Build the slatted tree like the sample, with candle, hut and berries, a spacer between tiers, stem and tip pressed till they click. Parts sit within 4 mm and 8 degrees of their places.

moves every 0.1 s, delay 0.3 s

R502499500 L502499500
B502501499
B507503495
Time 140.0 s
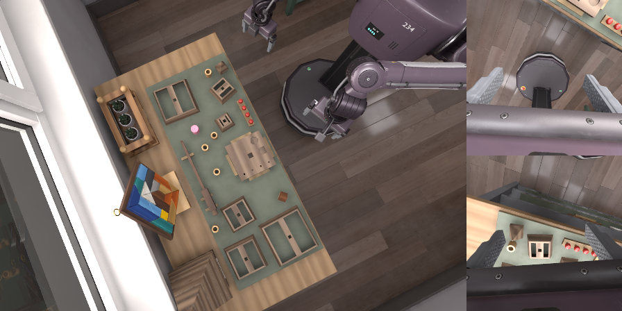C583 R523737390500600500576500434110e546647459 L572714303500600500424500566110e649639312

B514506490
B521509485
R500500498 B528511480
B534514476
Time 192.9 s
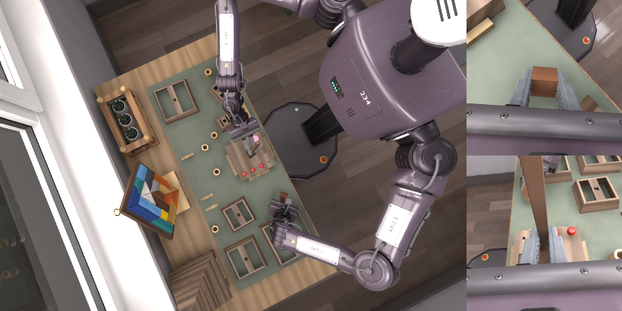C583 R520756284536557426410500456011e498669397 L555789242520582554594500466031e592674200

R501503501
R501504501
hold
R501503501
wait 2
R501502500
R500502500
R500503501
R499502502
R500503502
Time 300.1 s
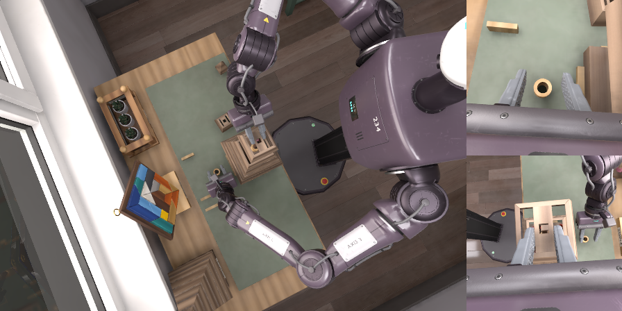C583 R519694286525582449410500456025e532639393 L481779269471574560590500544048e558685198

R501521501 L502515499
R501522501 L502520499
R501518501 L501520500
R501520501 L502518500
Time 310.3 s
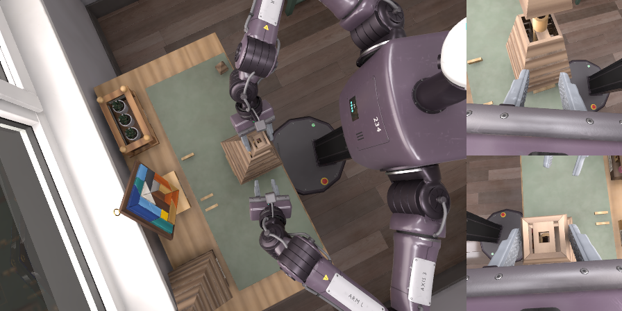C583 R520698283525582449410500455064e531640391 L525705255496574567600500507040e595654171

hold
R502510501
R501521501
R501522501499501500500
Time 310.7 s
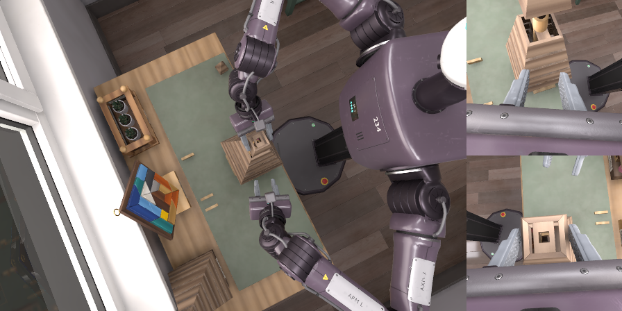C583 R520698284526582449411500455064e531640391 L525705255496574567600499507040e595654171

R500517501
R501515502
R502515501
R501514501
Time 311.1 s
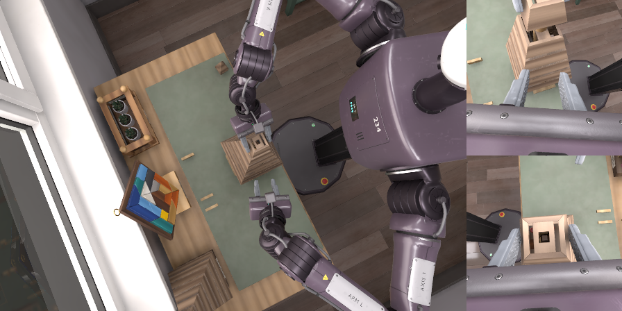C583 R520706284525582448410500456064e530643391 L524705255496574567600499507040e595654171

R501512501500500500511
R501507501
L501499501
hold
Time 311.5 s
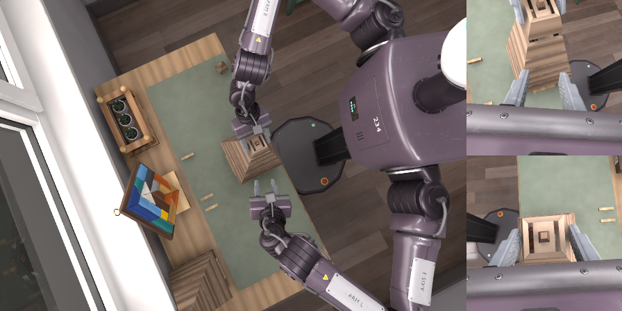C583 R520712284525582448410500456064e529646391 L525705255496574567600500507040e595654171

hold
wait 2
R497494510
R492488520
R489486527e512490515
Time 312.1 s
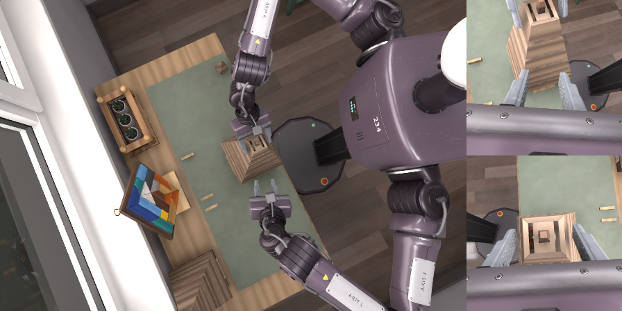C583 R520713284525582448410500456075e529647391 L525705255496574567600500507040e595654171

R489489530500502500489e513493516
R488500534501507500500
R487512538502512499500
R487522539502515499500
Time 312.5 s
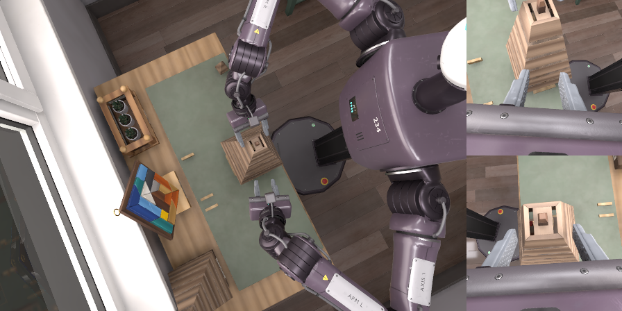C583 R517710289525582448410500456075e533645396 L524705255496574567600499507040e595654171

R488528540503517500500
R488530540503517500500
R489529539502517499500
R488529539502518499500
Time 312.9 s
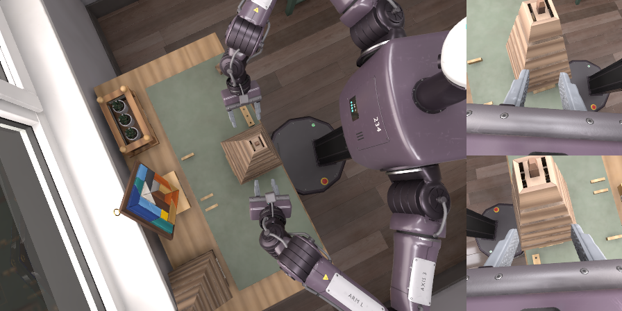C583 R511712304519582446405501468072e541648407 L525705255496574567600500507040e595654171

R488529539503518500500
R488530540503517500500
R488529539503517500500
R488529539503518499500
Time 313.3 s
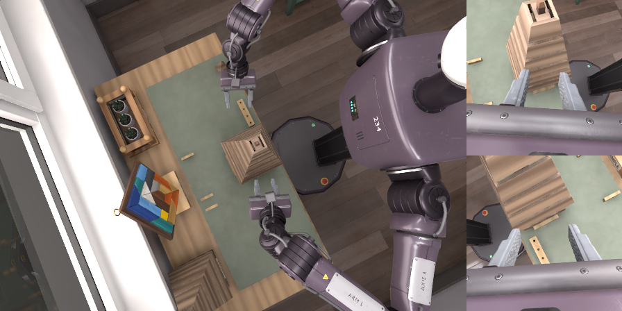C583 R505727324504584446400503498064e551655417 L525705255496574567600499507040e595654171

R488529540502518499500
R488529540502517500500
R489529540503517500500
R489529540503518500500
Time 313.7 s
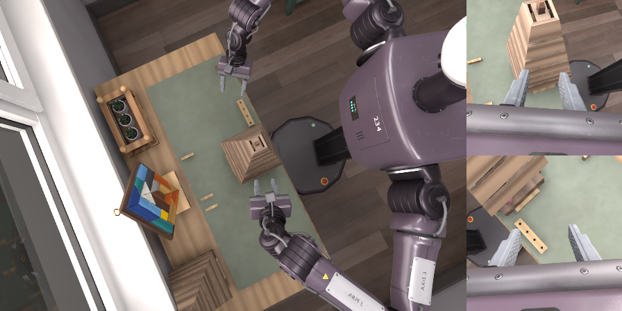C583 R499740341491587451403504525064e560659423 L525705255496574567600500507040e595654171

R489528540503518500500
R489528539502517500500
R489529540502517500500e497502500
R489529540503518499500
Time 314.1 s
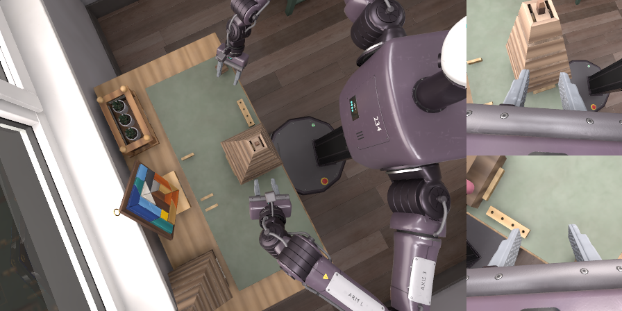C583 R493754359479588458413503550064e566662425 L525705255496574567600499507040e595654171

R489526538503517500500
R492522531502514500500
R494516523501510500500
R498508512501505500500
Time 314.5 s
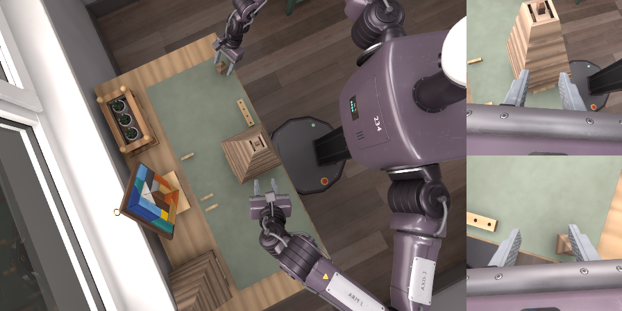C583 R487767377470590468430502571064e566663425 L525705255496575567600500507040e595653171

hold
R501498499
hold
hold
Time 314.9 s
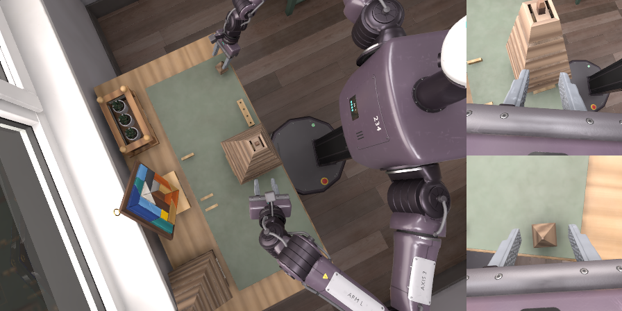C583 R484775387466591475441501581064e565665425 L524705256496575567600499507040e595653171

hold
R500498499
R501498498
hold
R501499499
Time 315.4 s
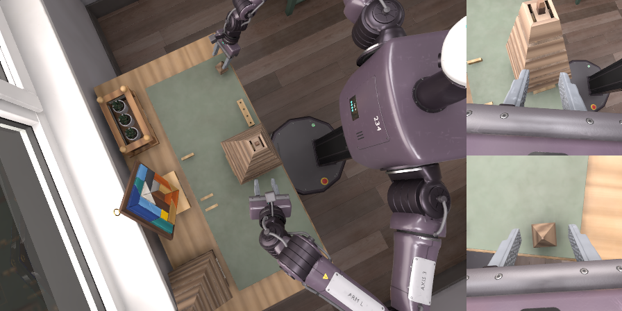C583 R484775387466591475441500581064e565665425 L524705255496574567600499507040e595653171

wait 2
R502510499
R502521499
R502529499
R502531499
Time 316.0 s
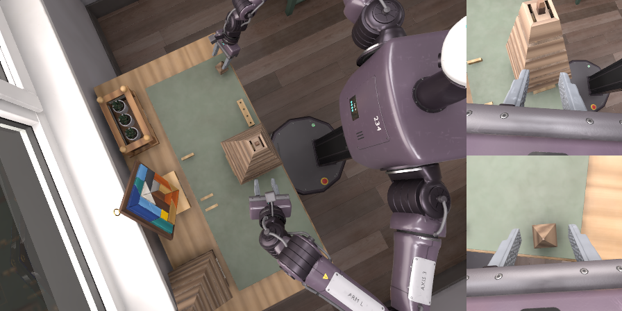C583 R484774387466591475441500581064e565665425 L524705255496575567600499507040e595653171

R502528500e481510489
R501521500
R500510499
hold
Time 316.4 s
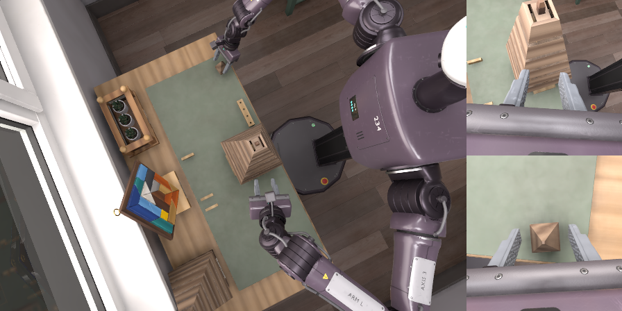C583 R485784387466591475441500581064e559669421 L524705255496575567600499507040e595653171

hold
R501498500500500500460
R501499500500500500460
R501499500500500500460
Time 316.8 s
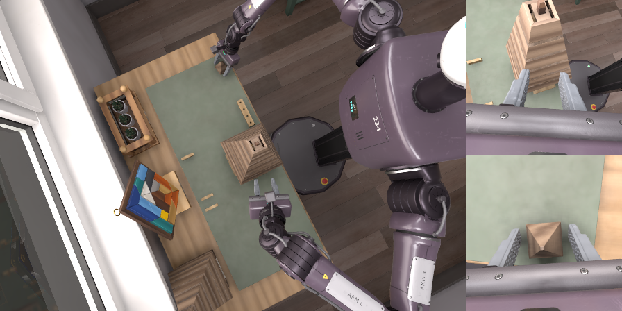C583 R485792386466591475441500581064e555671419 L524705255496575567600499507040e595654171

hold
R501499500500500500460
R501499500500500501460
R501497500500500501490
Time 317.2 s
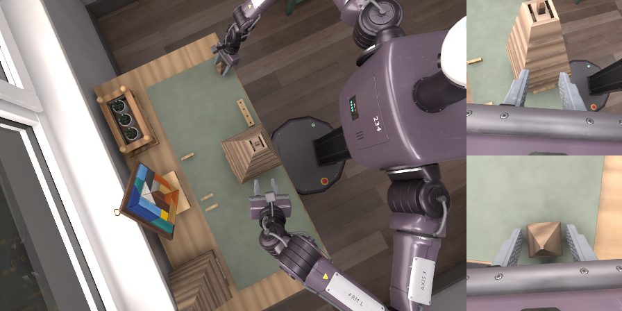C583 R485792387466591475441500581052e555671419 L524705255496574567600499507040e595654171

R502485498500500500490
R502472495500499500490
R505464485500494500500
R509461474500490500500
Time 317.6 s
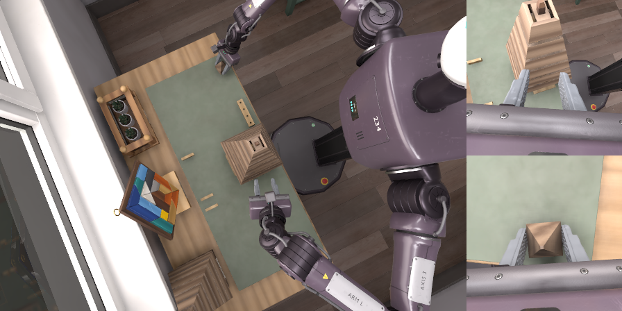C583 R485791387466590475441500581045e556671419 L524705255496575567600499507040e595654171

R512461466501487500500
R513463462500485500500
R513464462500485499500
R512464462500485499500
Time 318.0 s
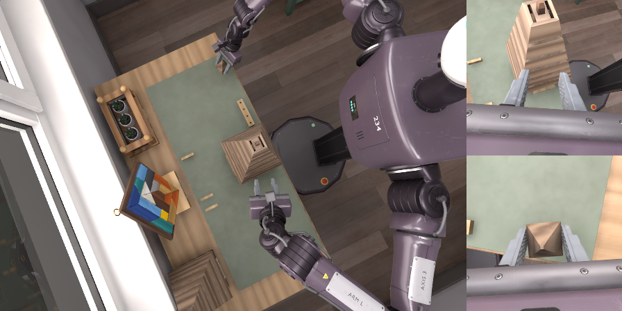C583 R487776379468590472433500575045e562666423 L525705256496574567600499507040e595654171

R513464462500485500500
R513464462500485500500
R513463462500485500500
R514464462500485500500e485490493 Le498499501
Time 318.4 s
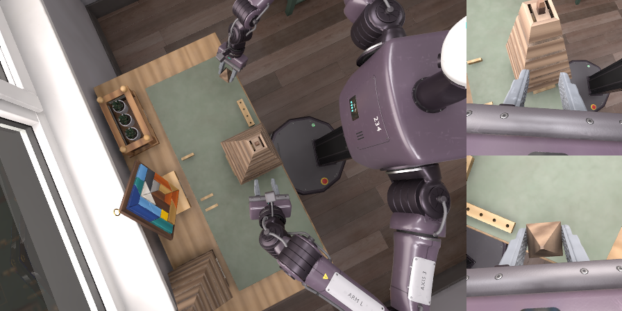C583 R492762364475591466420500559045e565663425 L524705255496574567600499507040e595654171

R514464462499485499500e483488492
R513464462499485499500e481488491
R513464463500485500500
R513464463500486500500
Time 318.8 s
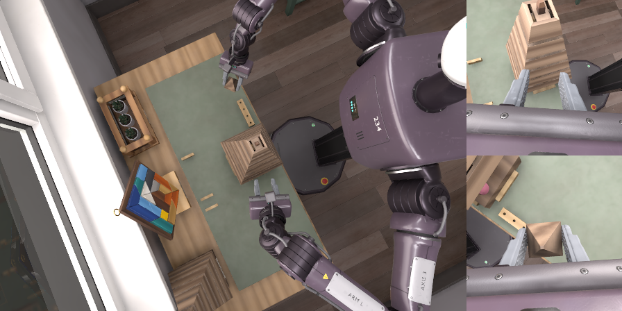C583 R498746348483591462408499540045e562659423 L525705255496574567600499507040e595653171

R514464463500486500500
R514464463500485500500
R514464463500485500500
R514464464500485500500e477479476
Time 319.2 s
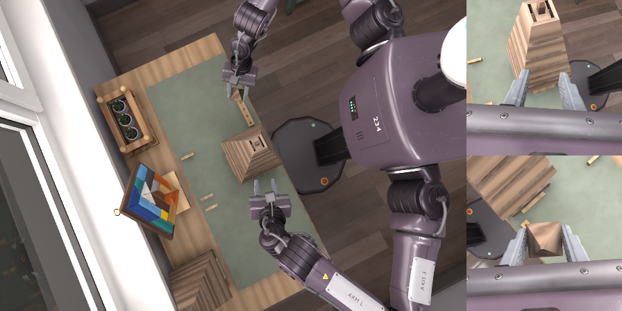C583 R504728329493591458401500516045e553654419 L524705255496574567600499507040e595654171

R514464464500485500500e478477474
R513464464500485500500e479478471
R514464463499485499500e481478469
R514466463499485500500
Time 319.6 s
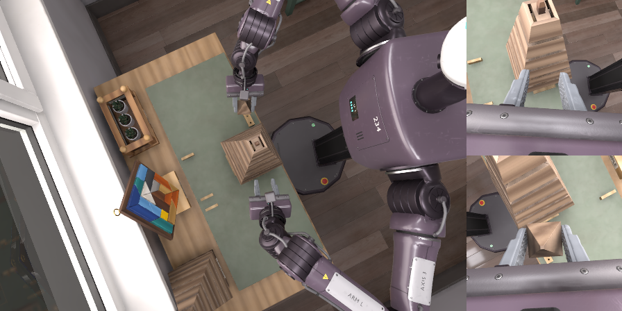C583 R510713313503591458400499492045e544646410 L524705255496574567600499507040e595654171

R515474460500485500500
R515485458500486500500
R512498466499489500500
R508508479499493500500
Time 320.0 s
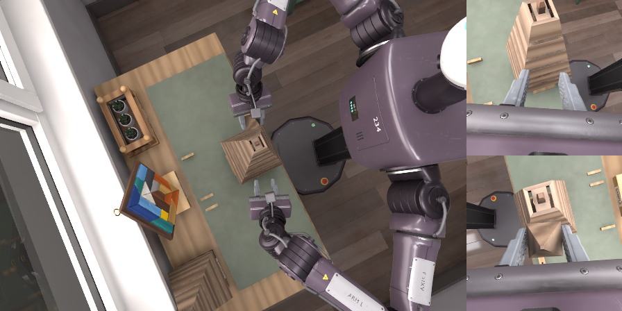C583 R516698296512591460405500470045e536636397 L525705255496574567600499507040e595654171

R504507492499497500500
R502502500
hold
hold
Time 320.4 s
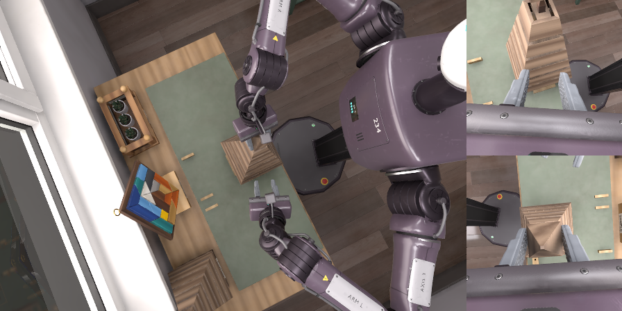C583 R520698283519591462410500456045e529633383 L524705255496574567600499507040e595654171

hold
hold
hold
R501500503
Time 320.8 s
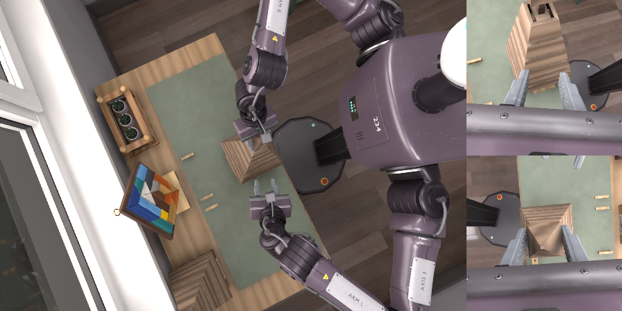C583 R520698283519590462410500456045e529633383 L525705255496574567600500507040e595654171

hold
hold
hold
hold
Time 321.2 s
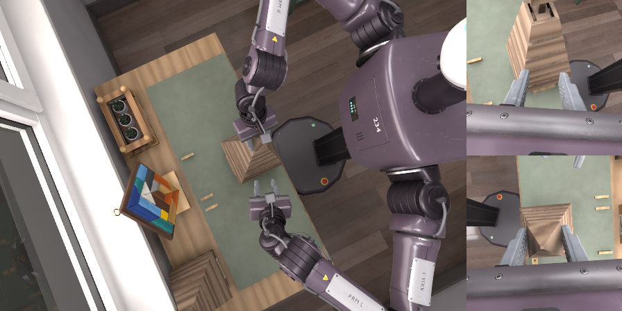C583 R520698283519591462410500456045e529633383 L524705255496574567600499507040e595654171

R501500501
R501502501
R501506501
R501509501
R501511502
R501511502
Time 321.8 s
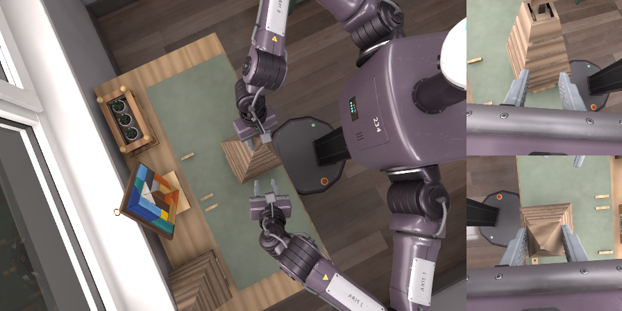C583 R520699283519591462410500456045e529634383 L525705255496574567600499507040e595654171

R501506501
hold
hold
hold
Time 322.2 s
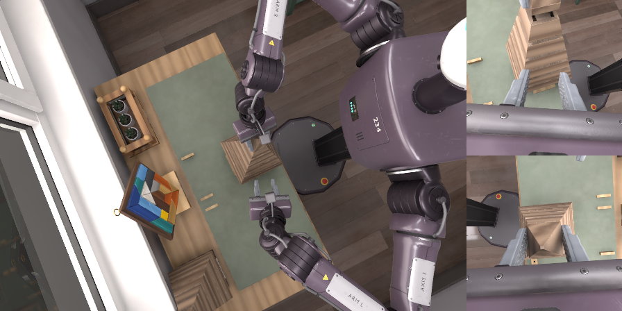C583 R520703283519590462410500456045e528636383 L525705255496574567600500507040e595654171

R501503501
R501504501
R501506501
R501508501
R501510501
R501511501
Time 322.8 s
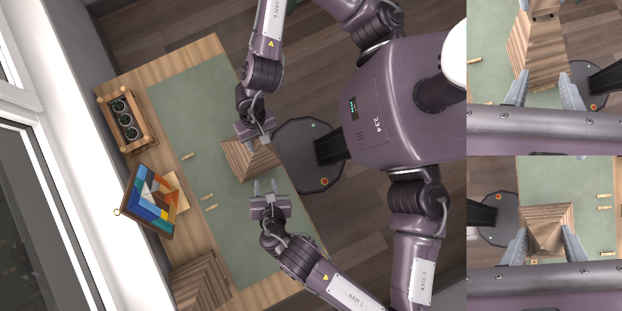C583 R520704283519590462410500456045e528636383 L525705255496574567600500507040e595654171

R501510501
R501511501
R501514501
R501515501
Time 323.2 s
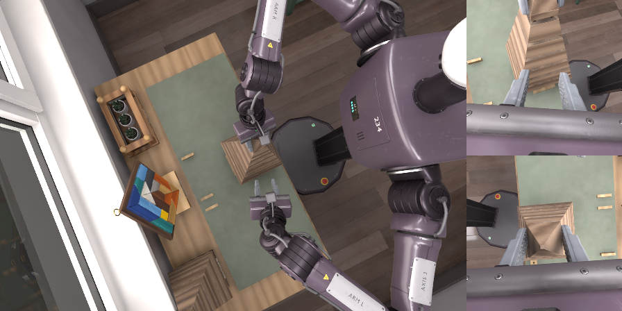C583 R520705283519590461410500456045e528637383 L525705255496574567600500507040e595654172

R501513501
hold
hold
hold
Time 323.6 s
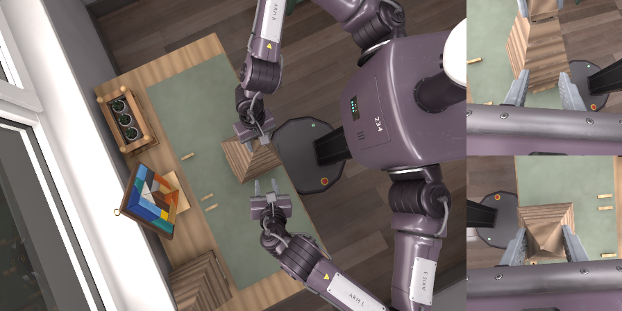C583 R520707283519590461410500456046e527638383 L525705255496574567600500507040e594654172

R501505501501500500510
R500500502500500500500
R497494509
R494489517
R494485523
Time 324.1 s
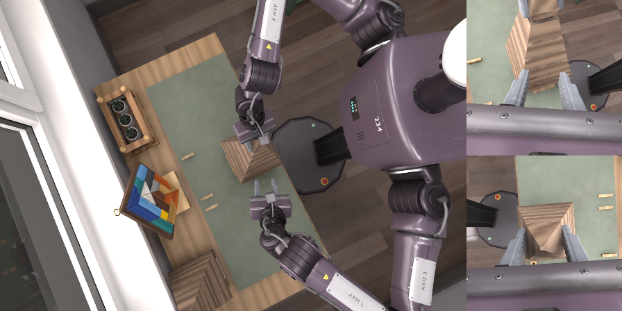C583 R520707283519590461410500456045e527638383 L525705255496574567600500507040e594654172

R494484527
R495481532
R497481536e517493522
R498487540e519496525
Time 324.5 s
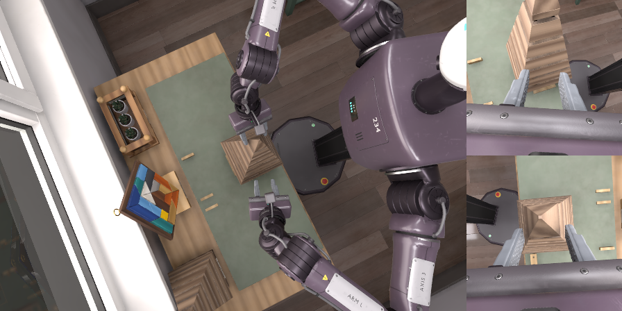C583 R517703290519590461410499456055e530637388 L524705255496574567600499507040e595654171

R500494541e519501524
R501500534
R501504525
R501503513
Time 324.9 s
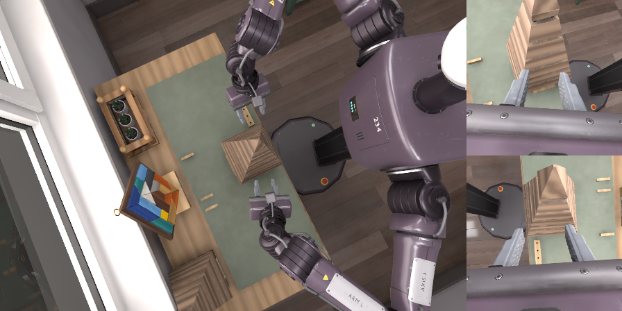C583 R515696306519590461410499456055e538635399 L525705255496574567600500507040e595653171

hold
hold
hold
hold
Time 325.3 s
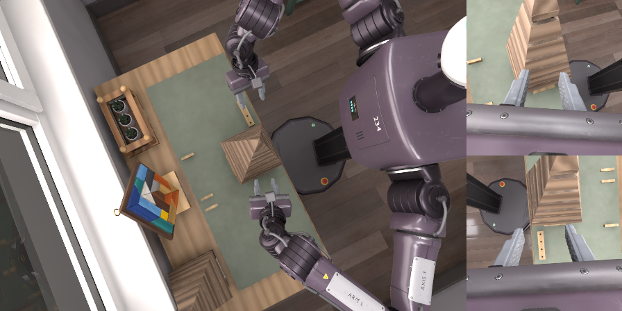C583 R515697315519590461410499456055e544637406 L525705255496574567600500507040e595653171

hold
hold
hold
hold
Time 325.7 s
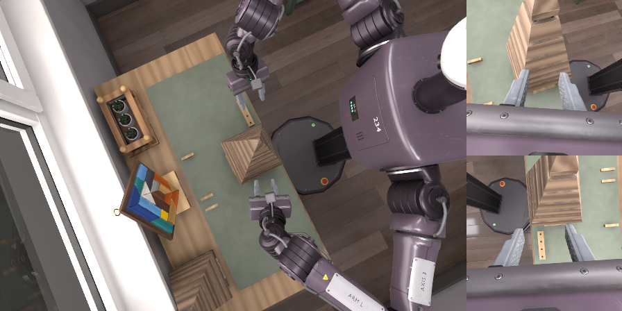C583 R515697315519590461410500456055e543637406 L524705255496574567600499507040e595653171

hold
hold
hold
hold
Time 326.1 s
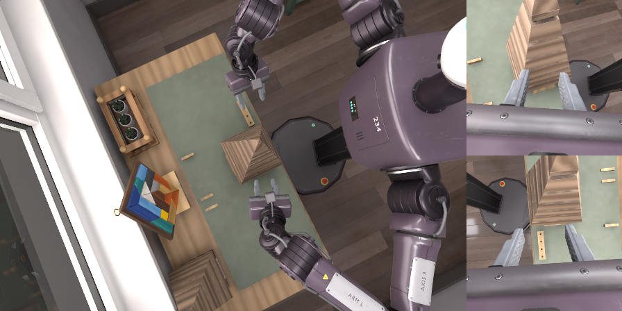C583 R515697315519590461410500456055e543637406 L525705255496574567600499507040e595653171

hold
hold
hold
hold
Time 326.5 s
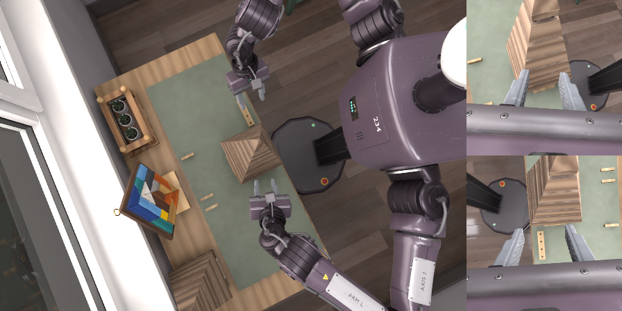C583 R515697315519590461410500456055e543637406 L525705255496574567600499507040e595653171

done
